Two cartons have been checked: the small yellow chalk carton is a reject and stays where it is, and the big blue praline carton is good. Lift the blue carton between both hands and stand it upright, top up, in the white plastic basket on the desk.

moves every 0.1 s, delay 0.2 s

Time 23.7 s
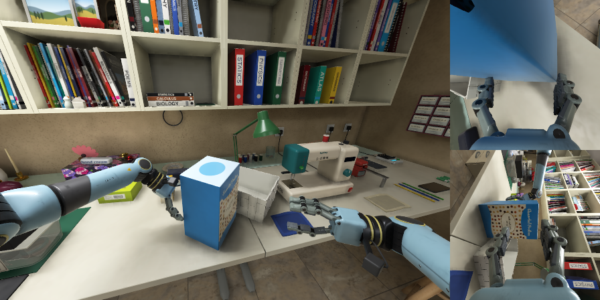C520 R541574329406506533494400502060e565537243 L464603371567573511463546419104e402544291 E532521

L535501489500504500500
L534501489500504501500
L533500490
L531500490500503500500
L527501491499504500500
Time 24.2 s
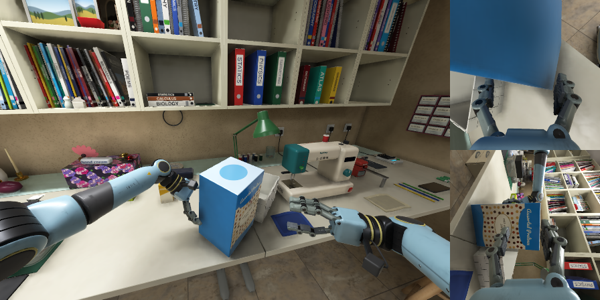C520 R541574329406506533494400502060e565537243 L481603367568573508460547421104e413549289 E532521

L522502492499504501500
L516502494
L511503496499502501500
L504500499499503501500
L497495502500503500500
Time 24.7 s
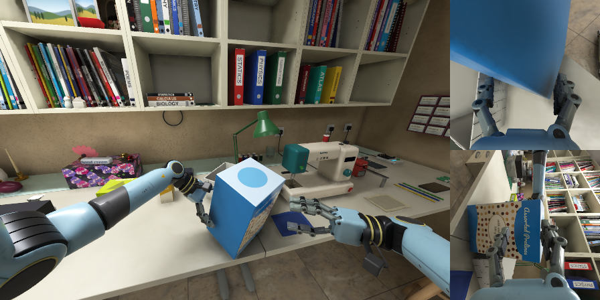C520 R541574329406506533494400502060e565537243 L494602363569572506457547423104e421553287 E532521

L492487506503505497500
L490480508505507494500
L491475508507509490500
L492471507508511487500
L494468506510512485500
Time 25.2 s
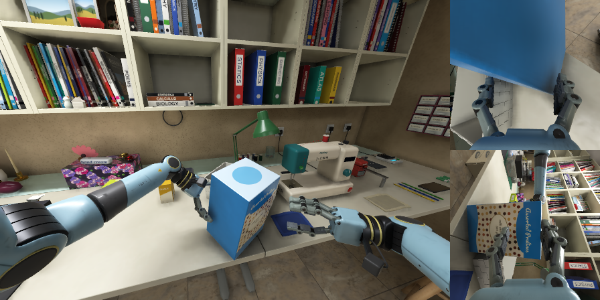C520 R541574329406506533494400502060e565537243 L491596365574567503454554429104e419551290 E532521

L496467504512513483500
L498470501513513483500
L499474499512512484500
L500479498510510487500
L501484498508508489500
